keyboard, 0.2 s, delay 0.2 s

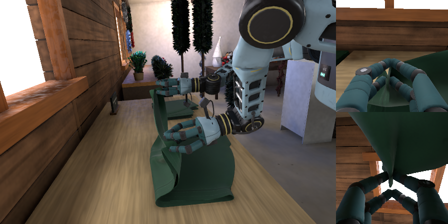R -49 170 847, -100 0 -1, 1 -1 -100, 1, tips 18 -10 128, 19 7 128, -19 5 127, -19 -5 127. L -7 256 530, -97 21 -9, -9 -1 100, 0, tips 19 3 132, 19 -6 133, -19 -17 129, -19 1 129. Base. Camera 412, -2 31 95, 100 6 0

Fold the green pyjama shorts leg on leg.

R> d15 f12 w2 x1 L> d9 f6 w1
